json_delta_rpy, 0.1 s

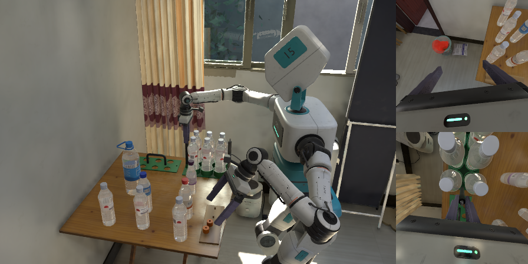R 560 -400 879, 0 0 -100, 23 97 0, 19. L 433 362 1010, 57 10 -82, 17 -98 0, 128. Base. Camera 484 1401 1876, 1 -89 -46, -100 0 -1

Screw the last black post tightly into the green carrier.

{"right": {"rotation": {"roll": 0.0, "pitch": 0.0, "yaw": -11.1}, "grip": 0.00}}
